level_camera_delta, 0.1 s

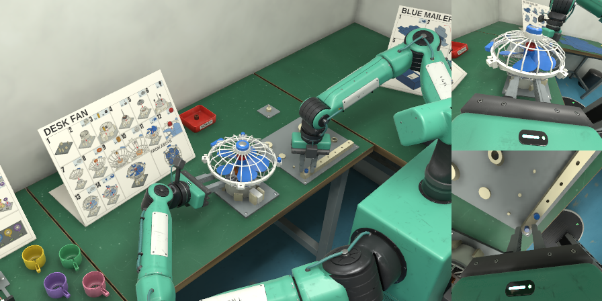R 264 1129 1225, 0 100 0, 100 0 -5, 22. L -11 1067 1103, 72 26 64, 67 0 -75, 31. Base. Camera 1168, 1 65 76, 100 -1 0

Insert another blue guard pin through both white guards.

R500500500500500500478 L500500500500500500490 B500500500
